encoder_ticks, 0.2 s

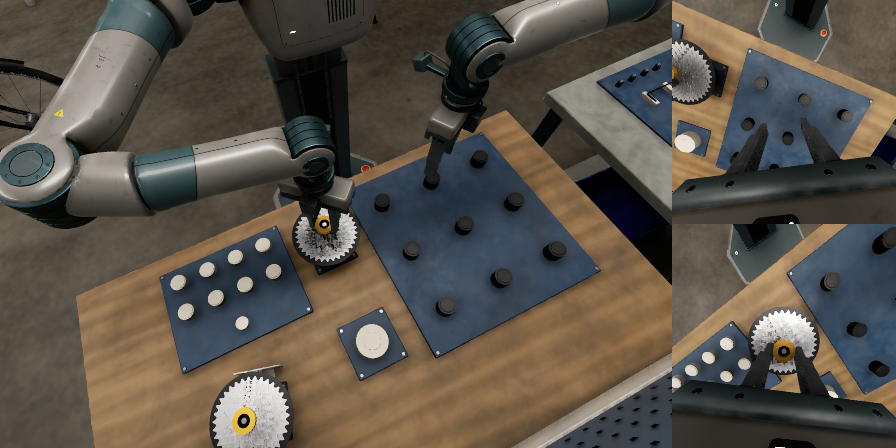R joints 87 36 -98 125 -98 84 -52, 478 -134 142, 0 0 -100, 62 78 0, 39. L joints 97 37 -99 130 -89 82 -52, 454 136 203, 0 0 -100, -58 82 0, 61. Torso joints 809. Base. Camera 797 -178 799, -42 9 -90, 33 94 -6
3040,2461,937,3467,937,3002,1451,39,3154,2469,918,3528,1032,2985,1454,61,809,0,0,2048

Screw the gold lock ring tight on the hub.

3026,2464,955,3466,936,3013,1770,0,3154,2469,918,3528,1032,2985,1454,61,809,0,0,2048
